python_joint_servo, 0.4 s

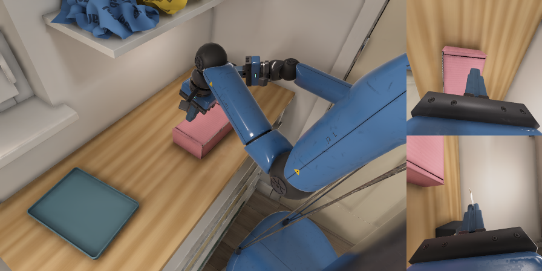R joints 0 -3 90 74 -39 9, 588 -84 141, 78 60 -20, 14 15 98, 0. L joints -10 7 108 -4 -101 -74, 510 155 129, 24 3 -97, 96 12 24, 0. Torso joints 738. Base. Camera 93 560 674, 45 -51 -73, -70 -71 6
right.servo_j([0.005, -0.050, 1.577, 1.300, -0.674, 0.155])
right.gripper.move(0.000)
left.servo_j([-0.178, 0.115, 1.890, -0.074, -1.771, -1.290])
left.gripper.move(0.000)
torso.move(0.738)
base.move(0.000, 0.000, 0.000)

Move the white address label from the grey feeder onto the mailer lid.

right.servo_j([-0.043, 0.109, 1.434, 1.281, -1.066, 0.078])
left.servo_j([-0.178, 0.116, 1.888, -0.074, -1.771, -1.290])
